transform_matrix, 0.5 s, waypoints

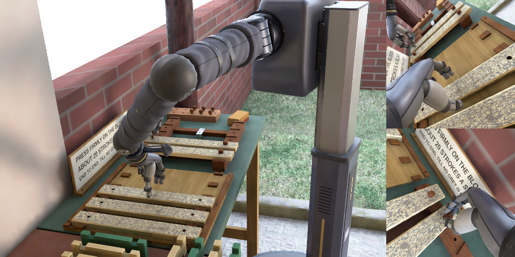R 528 103 67, 0 0 -100, 71 71 0, 8, tips 16 35 124, 24 56 125, 6 60 125, -10 42 56, -22 42 51. L 303 383 45, 0 0 -100, -28 96 0, 61, tips 15 -9 125, 24 -84 125, 6 -85 125, -10 -41 65, -22 -39 60. Base. Camera -424 1211 691, 52 -76 -39, -83 -55 -5
right matrix: -0.707 0.707 0.001 0.528 0.707 0.707 0.001 0.103 0.000 0.002 -1.000 0.067; gripper: 0.008; thumb: 0.016 0.035 0.124; index: 0.024 0.056 0.125; middle: 0.006 0.060 0.125; ring: -0.010 0.042 0.056; little: -0.022 0.042 0.051
left matrix: -0.959 -0.283 0.001 0.303 -0.283 0.959 0.003 0.383 -0.002 0.002 -1.000 0.045; gripper: 0.061; thumb: 0.015 -0.009 0.125; index: 0.024 -0.084 0.125; middle: 0.006 -0.085 0.125; ring: -0.010 -0.041 0.065; little: -0.022 -0.039 0.060
base: 0.000 0.000 0.000

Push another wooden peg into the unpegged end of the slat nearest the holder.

right matrix: -0.707 0.707 0.001 0.527 0.707 0.707 0.001 0.103 0.000 0.001 -1.000 0.060; gripper: 0.000; thumb: 0.017 0.052 0.118; index: 0.022 0.048 0.123; middle: 0.006 0.048 0.120; ring: -0.011 0.043 0.056; little: -0.021 0.041 0.051
left thumb: 0.015 -0.009 0.124; index: 0.024 -0.085 0.125; middle: 0.006 -0.085 0.126; little: -0.021 -0.039 0.059
